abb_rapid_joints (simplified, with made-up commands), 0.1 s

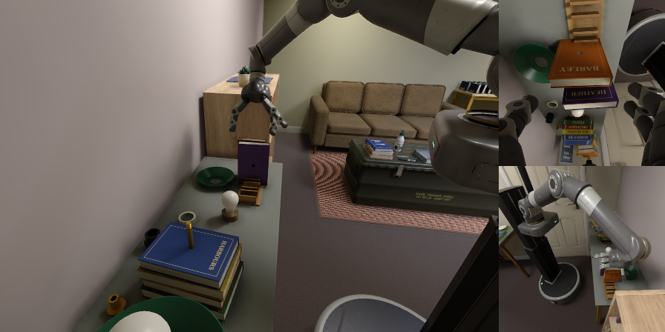R joints 9 62 -16 59 5 98 102, 700 -88 221, -17 42 -89, -95 -31 4, 132, tips 0 -79 176, 30 76 178, 0 76 178, -30 125 157. Torso joints 902. Base. Camera 248 660 510, 47 -75 -46, -85 -53 2
MoveAbsJ [8.8,62.2,-15.5,59.3,4.6,97.6,102.3], v10, fine, tool0;
g_MoveTo 131.6;
Set_thumb [0.0,-78.9,176.1];
Set_index [30.3,76.4,178.1];
Set_middle [0.0,76.0,178.3];
Set_ring [-30.3,125.0,156.6];
Set_torso [901.6];
Set_base [0.0,0.0,0.0];

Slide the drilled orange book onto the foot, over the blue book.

MoveAbsJ [9.5,63.3,-15.1,58.5,5.1,97.7,102.0], v60, fine, tool0;
g_MoveTo 132.0;
Set_thumb [0.0,-79.0,176.1];
Set_index [30.3,76.1,178.0];
Set_middle [0.0,76.3,178.0];
Set_ring [-30.3,125.3,156.2];
